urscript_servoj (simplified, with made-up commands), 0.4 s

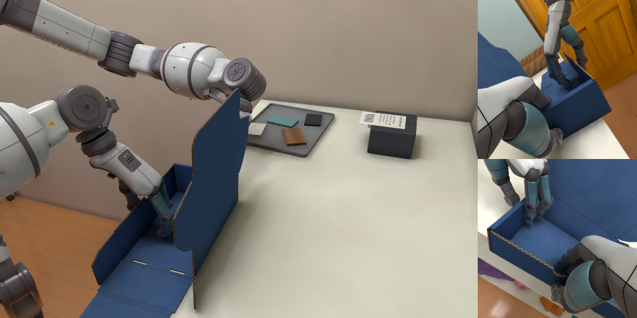R joints 80 -5 -90 94 38 -87 70, 471 354 839, -21 -11 -97, 86 45 -24, 43, tips 26 65 147, 30 130 153, 4 127 155. L joints 5 52 20 93 101 -77 -74, 501 550 834, 11 -18 -98, -49 85 -21, 10, tips 22 -60 149, 30 -91 159, 5 -90 158. Torso joints 497. Base. Camera 1113 105 1370, -65 54 -53, 66 75 -5
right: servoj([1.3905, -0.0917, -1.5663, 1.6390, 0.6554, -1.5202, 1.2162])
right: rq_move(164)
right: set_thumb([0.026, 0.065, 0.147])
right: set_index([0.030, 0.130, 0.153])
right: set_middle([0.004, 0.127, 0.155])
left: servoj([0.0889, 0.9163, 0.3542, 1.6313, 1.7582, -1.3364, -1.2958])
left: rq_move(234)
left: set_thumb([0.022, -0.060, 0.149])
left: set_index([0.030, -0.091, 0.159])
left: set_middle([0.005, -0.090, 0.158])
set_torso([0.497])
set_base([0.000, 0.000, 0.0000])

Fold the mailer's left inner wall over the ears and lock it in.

right: servoj([1.3783, -0.0994, -1.5585, 1.5942, 0.7077, -1.5256, 1.1912])
right: rq_move(196)
right: set_thumb([0.026, 0.069, 0.145])
right: set_middle([0.003, 0.123, 0.157])
left: servoj([0.0983, 0.9172, 0.3489, 1.6174, 1.7613, -1.3405, -1.3032])
left: rq_move(254)
left: set_thumb([0.022, -0.069, 0.144])
left: set_index([0.030, -0.089, 0.158])
left: set_middle([0.005, -0.077, 0.155])
set_torso([0.496])
set_base([0.000, 0.000, 0.0001])
